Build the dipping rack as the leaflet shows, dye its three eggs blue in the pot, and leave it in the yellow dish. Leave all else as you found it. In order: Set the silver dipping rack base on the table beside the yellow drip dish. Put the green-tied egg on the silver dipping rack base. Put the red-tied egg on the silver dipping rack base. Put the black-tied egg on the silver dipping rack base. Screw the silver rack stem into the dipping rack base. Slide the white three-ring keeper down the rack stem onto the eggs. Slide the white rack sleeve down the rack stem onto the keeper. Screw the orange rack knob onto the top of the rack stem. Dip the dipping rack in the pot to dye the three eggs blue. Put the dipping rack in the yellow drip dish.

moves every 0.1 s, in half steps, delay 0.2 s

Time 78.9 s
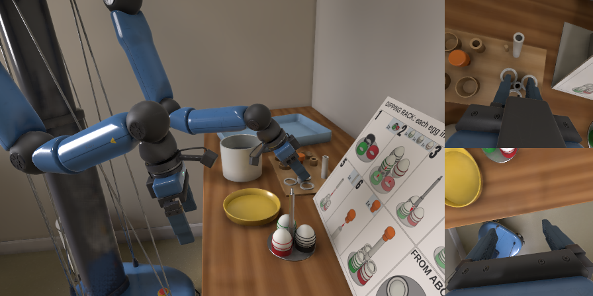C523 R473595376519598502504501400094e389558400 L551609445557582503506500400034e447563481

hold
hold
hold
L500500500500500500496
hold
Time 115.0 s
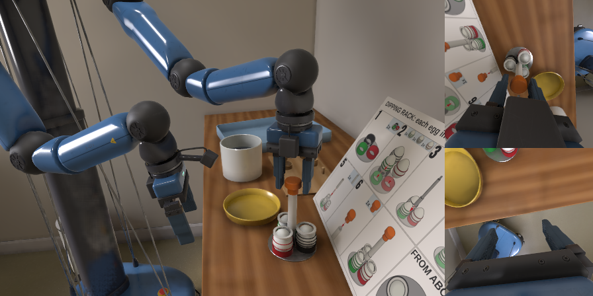C523 R473595376519598502504501400094e389558400 L528580380500600500407500537044e474530439

L500500500500392500500
L500500500500392500500
L500498500500392500500
L498500501500392500500
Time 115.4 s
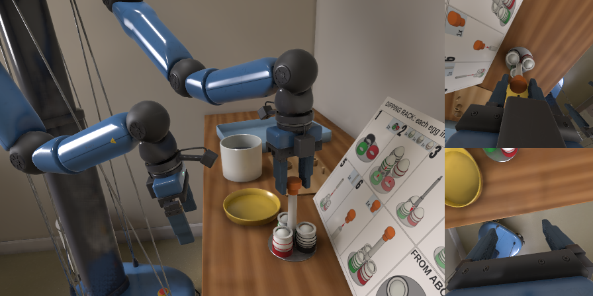C523 R473595376519598502504501400094e389558400 L528580381500600500409500458044e474530439

L500500500500392500500
L500500500500394500500
L500498500498392501500
L500498500498392501500
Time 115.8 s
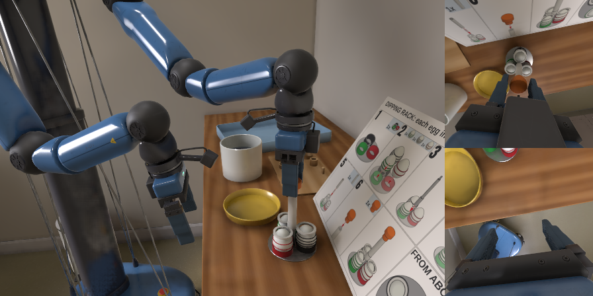C523 R473595376519598502504501400094e389558400 L528580380500600501469501405044e474529439

L499500503500392500500
L498500501500392500500
L500500500500392500500
L500498500500394500500
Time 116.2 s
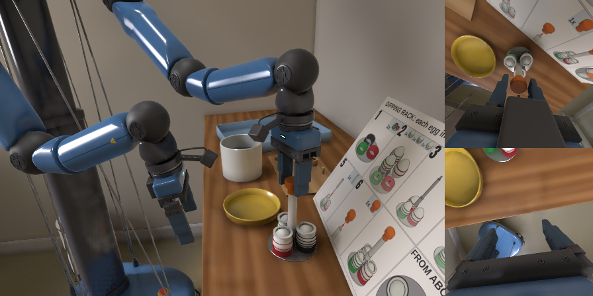C523 R473595376519598502504501400094e389558400 L528580381500600500548500412044e474530439

L500498500500394500500
L500500500500392500500
L500500500500392500500
L500498500500400500481
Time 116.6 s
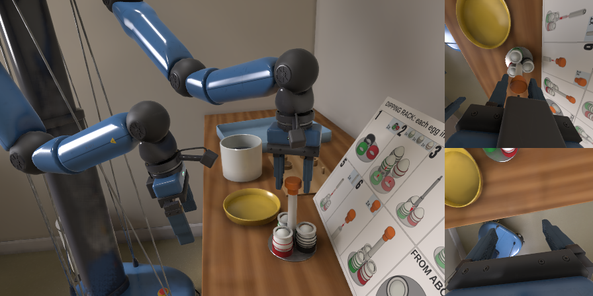C523 R473595376519598502504501400094e389558400 L528580381500600500597500474044e474530439

L500498500500432500500
L498500501500468500500
L498500501500488500500
hold
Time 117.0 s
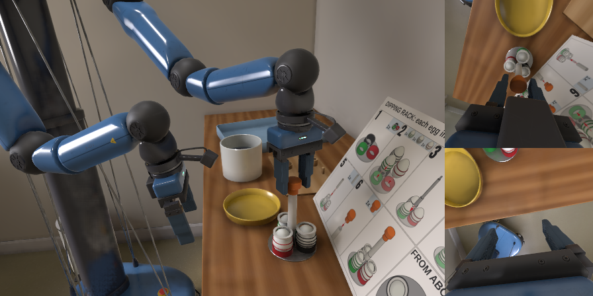C523 R473595376519598502504501400094e389558400 L528580380500600500591500541044e474529439

hold
hold
L500498500500500500492
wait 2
L500498500500500500504
L500500500500508500500
L500500500500546500500
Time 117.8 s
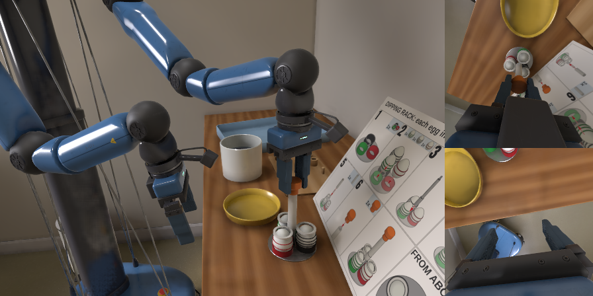C523 R473595376519598502504501400094e389558400 L528580381500600500589500546032e474529439

L498502501500586500500
L498502501500604500500
L500504500500608500500
L500504500500608500500
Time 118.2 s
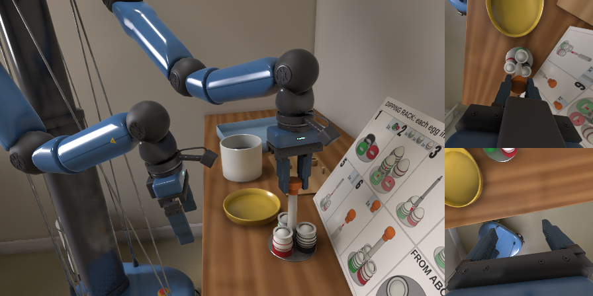C523 R473595376519598502504501400094e389558400 L528580381500600500599500514032e474529439

L500506500500608500500
L500506500500608500500
L498506501500608500500
L498506501500608500500
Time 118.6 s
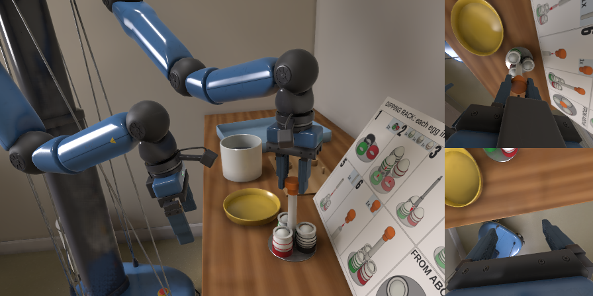C523 R473595376519598502504501400094e389558400 L528580380500600500578500438032e474529439

L500506500500608500500
L500506500500608500500
L498506501500608500500
L498506501500608500500
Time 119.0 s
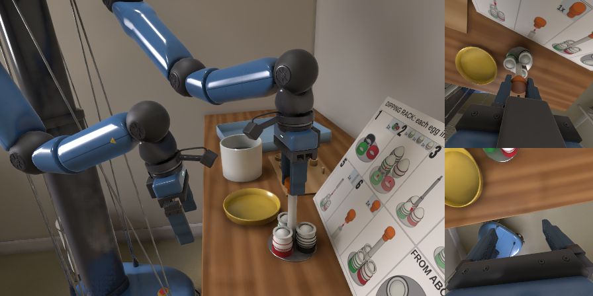C523 R473595376519598502504501400094e389558400 L528580380500600500508500400032e474529439

L501506502501608502500
L501506502501608502500
L499506503500608500500
L498506501500608500500
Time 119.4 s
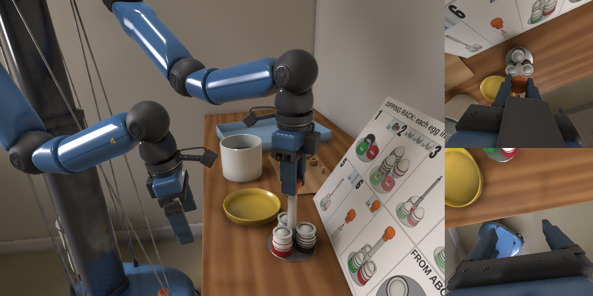C523 R473595376519598502504501400094e389558400 L528580380500600500433500426032e474529439

L500506500500606500500
L501506502500608500500
L501506502500608500500
L501506502500608500500
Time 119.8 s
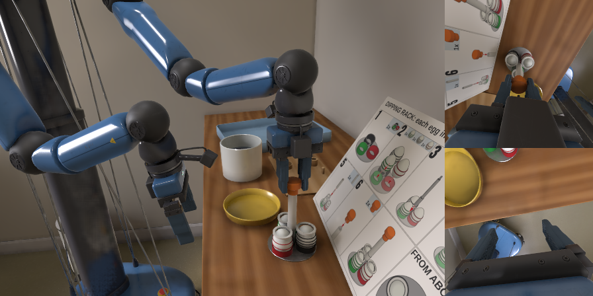C523 R473595376519598502504501400094e389558400 L528580380500600500400500497032e474529439

L501506502500608500500
L501506502500608500500
L500506500500608500500
L500506500500606500500
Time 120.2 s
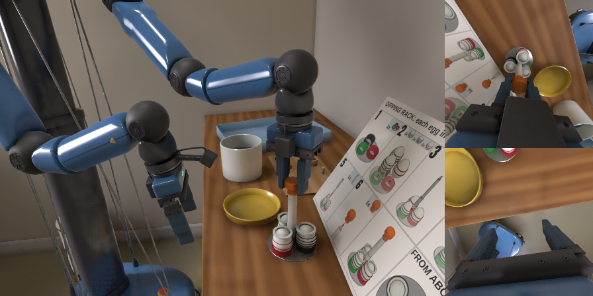C523 R473595376519598502504501400094e389558400 L528580380500600500430500571032e474530439

L501506502500606500500
L501506502500608500500
L501506502499602498512
L500506500500568500500
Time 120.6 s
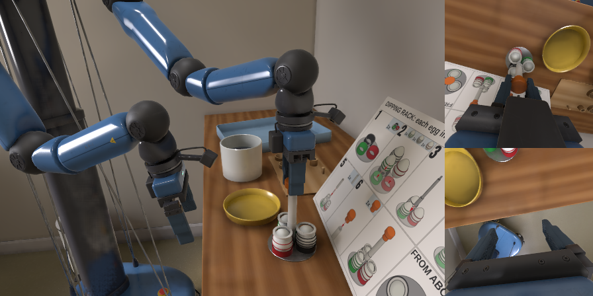C523 R473595376519598502504501400094e389558400 L528580380500600500503500600032e474529439

L500506500500532500500
L500506500500512500500
hold
hold
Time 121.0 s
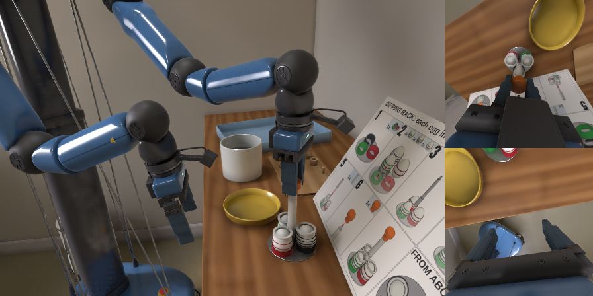C523 R473595376519598502504501400094e389558400 L528581381500600500553500585038e474530439

hold
hold
hold
hold
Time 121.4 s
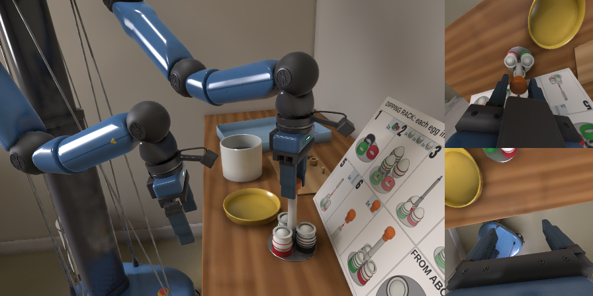C523 R473595376519598502504501400094e389558400 L528581380500600500554500584044e474530439

L501498502500454500500
L500498500500408500500
L498498501500394500500
L498496501500394500500
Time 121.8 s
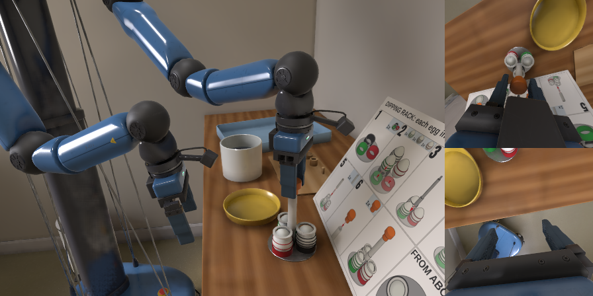C523 R473595376519598502504501400094e389558400 L528581381500600500542500591044e474530439

L500496500500392500500
L500498500500392500500
L500500500500392500500
L500500500500392500500
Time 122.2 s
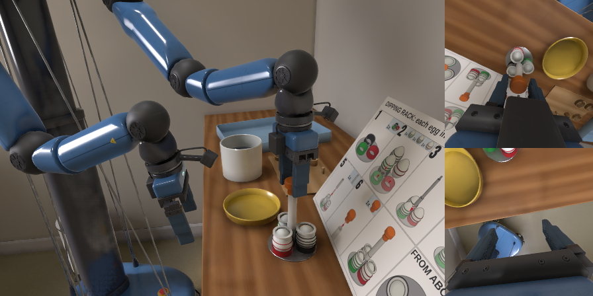C523 R473595376519598502504501400094e389558400 L528580381500600500464500593044e474530439

L500498500500392500500
L498498501500392500500
L498500501500392500500
L500500500500392500500
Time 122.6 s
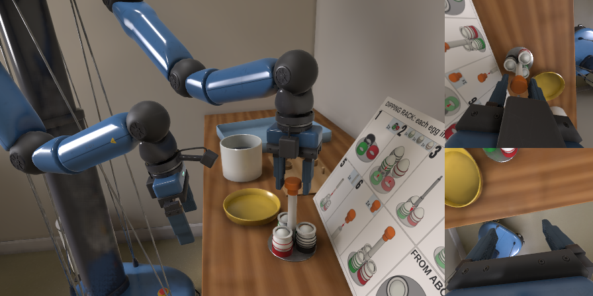C523 R473595376519598502504501400094e389558400 L528580380500600500407500537044e474530439

L500500500500394500500
L500500500500394500500
L498500501500392500500
L500498500498392501500
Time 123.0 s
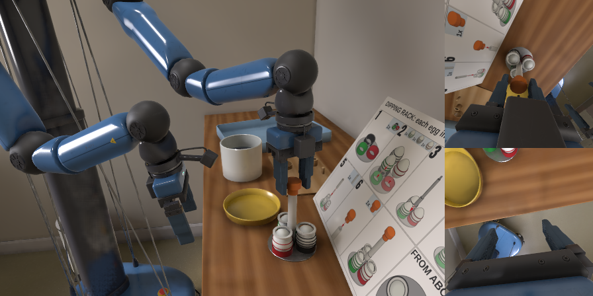C523 R473595376519598502504501400094e389558400 L528580380501600500409501458044e474530439

L500498500498392501500
L501498502500392500500
L498500501500392500500
L498500501500392500500
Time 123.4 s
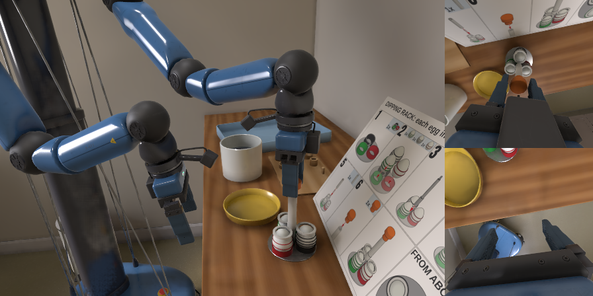C523 R473595376519598502504501400094e389558400 L528580380500600500468500405044e474530439

L500500500500392500500
L500498500500394500500
L500498500500392500500
L500500500500392500500
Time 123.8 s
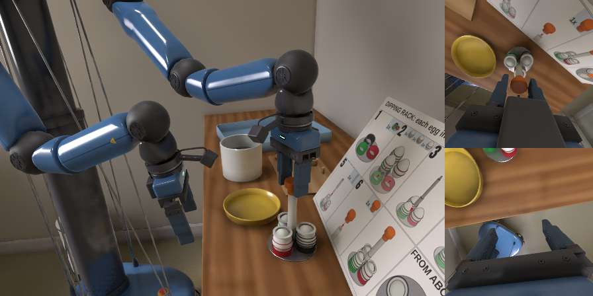C523 R473595376519598502504501400094e389558400 L528580381500600500548500412044e474530439

L500500500500392500500
L500498500500392500500
L500498500500392500500
L500500500500400500481
